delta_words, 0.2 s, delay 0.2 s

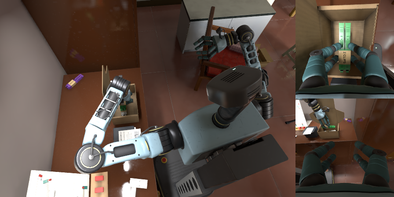R 261 682 684, -91 41 -7, -7 2 100, 46, tips 19 -31 131, 19 31 131, -19 31 131, -19 -31 131. L -132 836 479, -9 96 25, 99 6 11, 14, tips 19 15 129, 19 -15 130, -19 -21 131, -19 21 131. Base. Camera 944, 0 86 50, 100 0 0

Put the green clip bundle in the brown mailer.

R near 1 tipaway 0 open 1t500500500i500501500m500501500r500499500 L left 3 down 41 away 6 tipaway 1 close 14t500494498i500512494m500517494r500483493 B500500500
